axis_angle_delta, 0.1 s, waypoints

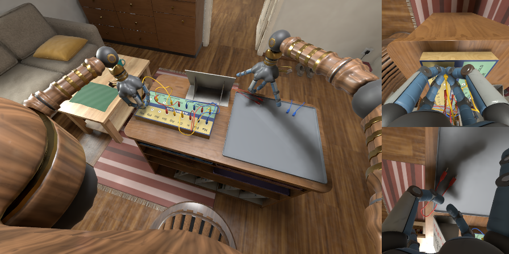R 859 -116 79, 0 1 -100, -81 59 1, 15, tips 0 -17 163, 146 0 158, 0 17 163, -145 0 158. L 575 451 63, 2 -30 -95, 70 68 -21, 5, tips 0 12 177, 10 -1 178, 1 -12 177, -15 0 178. Base. Camera 104 24 723, 53 17 -83, 31 -95 0

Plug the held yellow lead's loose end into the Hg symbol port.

right position: -0.1 -0.1 -1.2; gripper: 1.5; thumb: 0.0 0.0 0.0; index: 0.0 0.0 0.0; middle: 0.0 0.0 0.0; ring: -0.2 0.0 -0.1
left position: 0.0 0.0 -0.3; gripper: 0.0; thumb: 0.0 0.0 0.0; index: 0.0 0.0 0.0; middle: 0.0 0.0 0.0; ring: 0.0 0.0 0.0
base: 0.0 0.0 0.0
